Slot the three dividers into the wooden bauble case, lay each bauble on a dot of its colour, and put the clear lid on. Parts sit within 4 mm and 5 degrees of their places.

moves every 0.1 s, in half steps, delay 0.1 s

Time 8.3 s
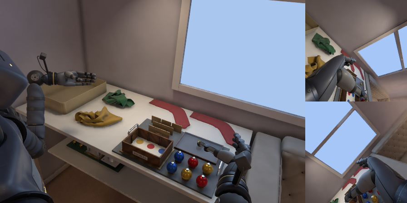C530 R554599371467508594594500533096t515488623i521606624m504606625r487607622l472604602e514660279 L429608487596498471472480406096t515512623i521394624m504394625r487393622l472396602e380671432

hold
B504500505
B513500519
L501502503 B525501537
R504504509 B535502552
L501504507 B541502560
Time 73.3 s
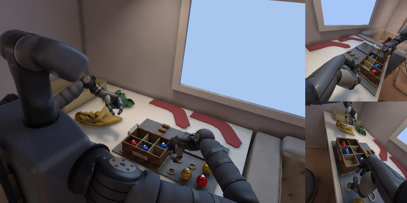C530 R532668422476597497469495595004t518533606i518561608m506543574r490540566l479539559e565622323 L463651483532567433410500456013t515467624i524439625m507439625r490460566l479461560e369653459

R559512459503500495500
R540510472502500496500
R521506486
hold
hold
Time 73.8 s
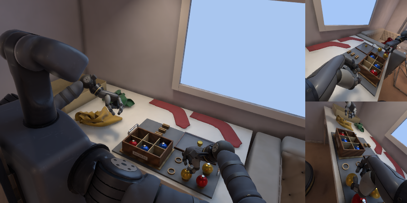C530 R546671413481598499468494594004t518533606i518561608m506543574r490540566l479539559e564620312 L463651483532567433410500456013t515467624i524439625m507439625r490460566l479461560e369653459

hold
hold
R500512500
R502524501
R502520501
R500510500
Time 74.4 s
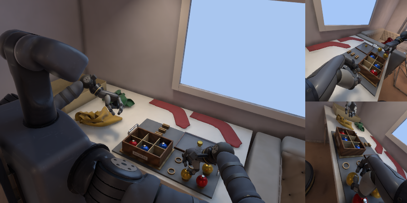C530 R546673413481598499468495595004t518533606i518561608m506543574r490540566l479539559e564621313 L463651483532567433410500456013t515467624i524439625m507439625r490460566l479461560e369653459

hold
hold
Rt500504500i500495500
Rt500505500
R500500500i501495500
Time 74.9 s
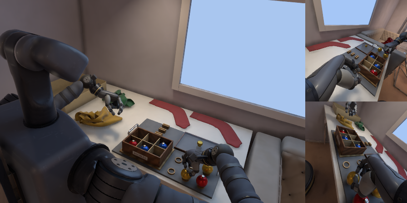C530 R546674413481598499468495595002t518535606i518559608m506543574r490540566l479539559e564621313 L463651483532567433410500456013t515467624i524439625m507439625r490460566l479461560e369653459

Rt500499500i500499499
Rt500501498i500496497m500500498r500501498l500500499
Ri500497497m501500497r500500497l500500497
Rt500503498i500496498
Rm500500497r500500497l501501497
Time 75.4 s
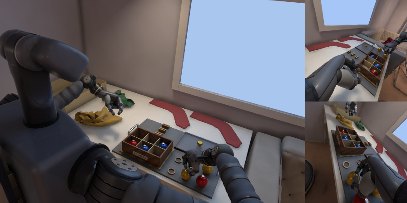C530 R546674413481598499468495595001t518534606i518557607m506543572r490540564l478539557e564621313 L463651483532567433410500456013t515467624i524439625m507439625r490460566l479461560e369653459

Rm500500497r500500497
Rm500500497l501501498
Rm500500497r500501497l500500498
R500496500
R500478500m500501498l500501498
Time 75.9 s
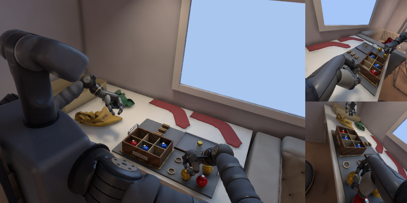C530 R546674413481598499468495595001t518534606i518557608m507543567r490541559l479540554e564621313 L463651483532567433410500456013t515467624i524439625m507439625r490460566l479461560e369653459

R500456500
R496434503
R491422509
R471436532e510488533
R446462557e512498561
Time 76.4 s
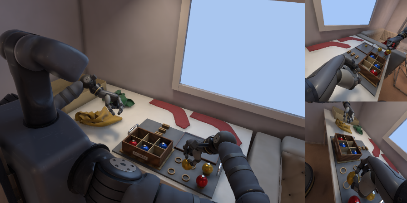C530 R545659415481598499468494595001t518534606i518557608m507544566r490541558l479541553e564618313 L463651483532567433410500456013t515467624i524439625m507439625r490460566l479461560e369653459

R430484576
R427496581
R426500583
R424500582t501505498i501497499m500500499r499501499
R424500582
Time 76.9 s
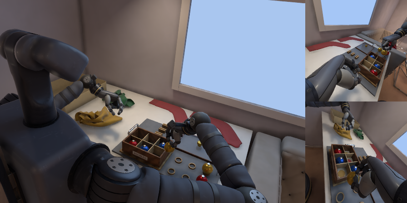C530 R528656433481598499468495594001t518534606i518557608m507544566r490541558l479541553e566621335 L463651483532567433410500456013t515467624i524439625m507439625r490460566l479461560e369653459

R424500582m500500499
R425500580i500496498e475502598
R425500580
R429504577
R435506570
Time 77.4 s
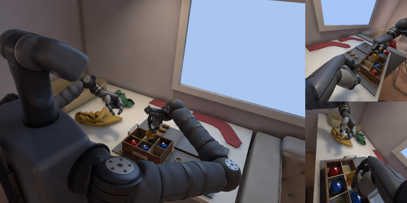C530 R505656458481598499467495594001t518535606i518558608m507544565r490542558l478542552e560623363 L463651483532567433410500456013t515467624i524439625m507439625r490460566l479461560e369653459

R448506554
R464504537
R483502518t500503498
Rt500502499i500498499m500500501r500500501l500499501
Rm500500502
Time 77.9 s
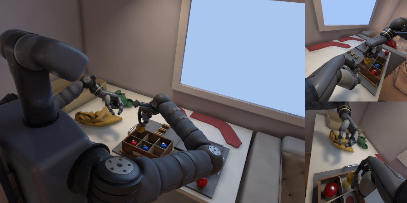C530 R494658468481598499468495594001t518535606i518557608m507544565r490542558l478542552e551624378 L463651483532567433410500456013t515467624i524439625m507439625r490460566l479461560e369653459

Rr500500502l501499502
Rm500500502
hold
hold
R498516499500502500500
R498532499500504500500
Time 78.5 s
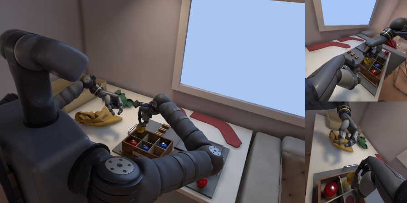C530 R495658468481598499468494595001t518535606i518557608m507544568r490542560l479540554e551624377 L463651483532567433410500456013t515467624i524439625m507439625r490460566l479461560e369653459

R498546499498504499500
R498550499498504499500e497518494
R498546499e498514495
R501538498
R501530498
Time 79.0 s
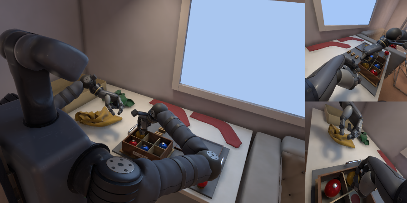C530 R494670468481598499471496596001t518535606i518557608m507544568r490542560l479540554e550629376 L463651483532567433410500456013t515467624i524439625m507439625r490460566l479461560e369653459

R500520500
R498512499t500501500i500499500
Rt500499500i500501500
R500500500t500497501i500502500
Rt500497500i500503500
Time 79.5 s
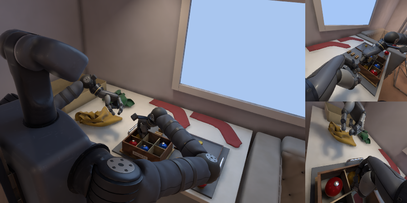C530 R494674468481598499471496596002t518534606i518558608m507544568r490542560l479540554e550631376 L463651483532567433410500456013t515467624i524439625m507439625r490460566l479461560e369653459

hold
Rt500501500i500502500m500500502r500500502l500500502
Rt500501500m500499504
Rm500499505l500500503
Rr500500502
Rm500500503r500500502
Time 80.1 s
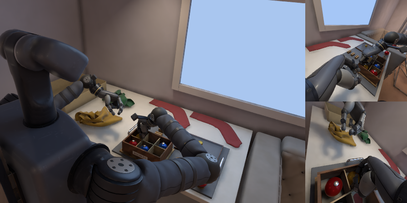C530 R494674468481598499471496596005t518533606i518561608m507543572r490542562l478540557e550631376 L463651483532567433410500456013t515467624i524439625m507439625r490460566l479461560e369653459

R500496500r500500502l500500501
R501478498l500499501
R509460491r500499501
R534466466500498500500r500499501
R562484440501496498500l501500501
